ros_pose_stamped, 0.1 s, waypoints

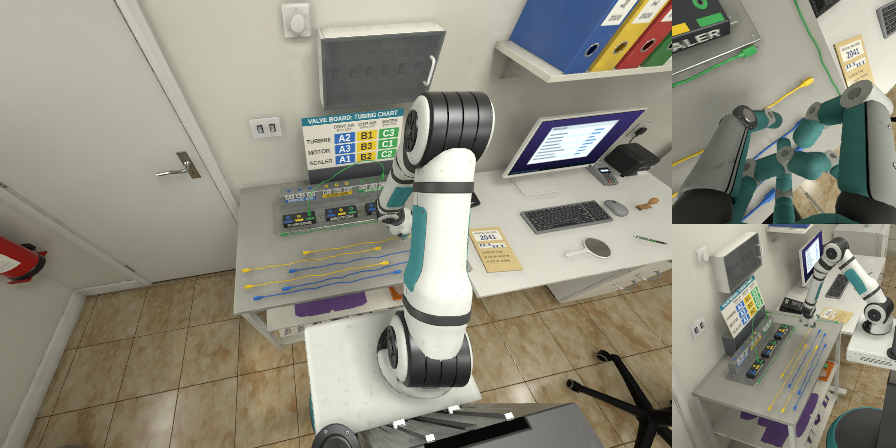R 504 -212 948, 20 -54 -82, -98 -19 -11, 27, tips 0 -17 146, 26 -8 108, 16 21 108, -12 17 147, 20 7 93. Base. Camera 14 172 1732, 58 -12 -81, -20 -98 0
pose: {position: {x: 0.5039, y: -0.2122, z: 0.9483}, orientation: {x: 0.725, y: -0.619, z: 0.262, w: 0.148}}
gripper: {position: 0.0269}
thumb: {thumb_x: 0.0000, thumb_y: -0.0170, thumb_z: 0.1456}
index: {index_x: 0.0259, index_y: -0.0084, index_z: 0.1084}
middle: {middle_x: 0.0160, middle_y: 0.0215, middle_z: 0.1078}
ring: {ring_x: -0.0122, ring_y: 0.0166, ring_z: 0.1466}
little: {little_x: 0.0203, little_y: 0.0068, little_z: 0.0929}
base: {forward: 0.0000, left: 0.0000, turn_left: 0.000}

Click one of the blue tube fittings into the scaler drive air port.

pose: {position: {x: 0.4665, y: -0.2152, z: 0.9234}, orientation: {x: 0.771, y: -0.526, z: 0.256, w: 0.251}}
gripper: {position: 0.0272}
thumb: {thumb_x: 0.0000, thumb_y: -0.0176, thumb_z: 0.1461}
index: {index_x: 0.0260, index_y: -0.0082, index_z: 0.1085}
middle: {middle_x: 0.0162, middle_y: 0.0219, middle_z: 0.1087}
ring: {ring_x: -0.0122, ring_y: 0.0165, ring_z: 0.1466}
little: {little_x: 0.0199, little_y: 0.0065, little_z: 0.0937}
base: {forward: 0.0002, left: -0.0002, turn_left: 0.000}
